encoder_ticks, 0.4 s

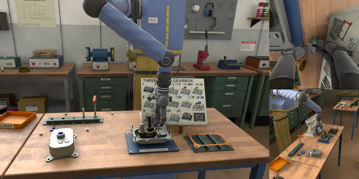R joints 90 20 -126 105 -55 -12 -8, 666 -54 38, 5 0 -100, -100 1 -5, 11, tips 0 -17 176, 15 16 179, -15 16 178. Torso joints 918. Base. Camera 1659 -273 552, -95 6 -31, 6 100 2
3074,2276,618,3238,1421,1915,1962,11,0,-17,176,15,16,179,-15,16,178,918,0,0,2048

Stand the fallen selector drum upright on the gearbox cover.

3075,2290,615,3244,1424,1912,1952,9,0,-16,176,15,15,178,-15,15,178,918,0,0,2048
